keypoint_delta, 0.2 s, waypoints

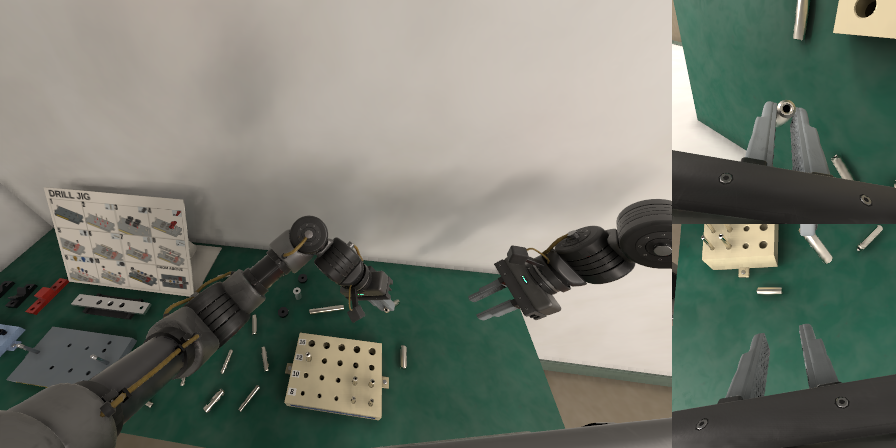R 305 516 245, -58 82 -5, -8 0 100, 30. L 125 608 291, 59 80 -9, -77 59 26, 15. Base. Camera 725, 0 73 68, 100 0 0

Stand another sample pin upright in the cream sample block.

R500500500 L495488496490491441471512464
